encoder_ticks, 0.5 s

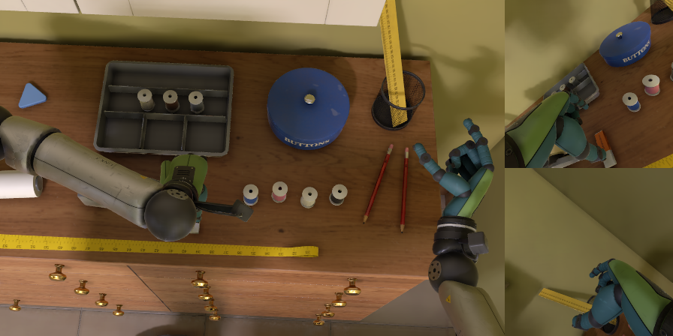R joints 82 47 -117 83 -67 -40 -110, 715 -197 183, 50 86 5, 86 -50 3, 55, tips 15 -1 125, 15 95 126, 6 44 74, -10 40 66, -21 39 60. L joints 58 35 -81 124 28 -110 108, 448 121 58, 1 -1 -100, -86 -51 0, 57, tips 15 3 125, 15 -95 125, 6 -43 74, -10 -40 66, -21 -39 60. Camera 215 -137 1035, 31 19 -93, 55 -84 1
2979,2578,717,2991,1282,1595,794,55,15,-1,125,15,95,126,6,44,74,-10,40,66,-21,39,60,2710,2444,1131,3457,2364,795,3275,57,15,3,125,15,-95,125,6,-43,74,-10,-40,66,-21,-39,60

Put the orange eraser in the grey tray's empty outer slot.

2979,2578,717,2991,1282,1595,794,54,15,-1,124,16,94,126,6,44,74,-10,40,65,-21,39,59,2681,2437,1109,3495,2333,770,3303,47,15,-6,125,15,-87,126,6,-44,74,-10,-41,65,-21,-40,60
